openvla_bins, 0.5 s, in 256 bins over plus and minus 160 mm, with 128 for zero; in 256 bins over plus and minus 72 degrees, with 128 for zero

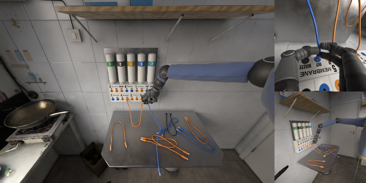R 90 100 921, -28 65 71, -96 -15 -24, 0, tips 0 -14 159, 15 7 161, -15 9 160. Base. Head 7 31. Camera 773, 0 -86 -52

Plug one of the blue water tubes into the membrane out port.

128 128 129 128 128 128 0 128 128 128 128 128 128 128 128 128 128 128 128 128 128
